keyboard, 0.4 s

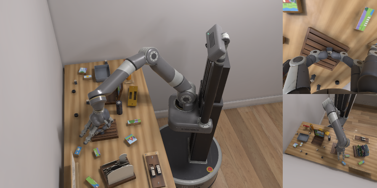R -224 1381 1079, 0 100 0, -81 0 -59, 7, tips 0 -17 159, 30 123 158, 0 13 161, -30 119 162. Base. Camera 1433, 1 71 71, 100 -1 0

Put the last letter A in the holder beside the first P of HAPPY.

> r4 x7 thumb 0 0 -2 index 0 -9 7 middle 0 -1 -2 ring 0 -8 7
